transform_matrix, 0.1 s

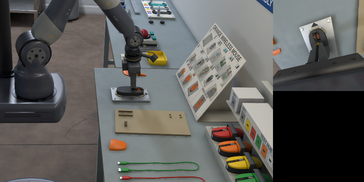R 453 120 862, 9 13 -99, -1 -99 -14, 6. Base. Camera 176 -1511 1697, 16 87 -46, 99 -14 8
matrix: 0.996 -0.013 0.091 0.453 -0.025 -0.991 0.135 0.120 0.088 -0.136 -0.987 0.862; gripper: 0.006
base: 0.000 0.000 0.000

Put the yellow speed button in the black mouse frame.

matrix: 0.998 -0.017 0.058 0.453 -0.022 -0.995 0.095 0.120 0.056 -0.096 -0.994 0.860; gripper: 0.000
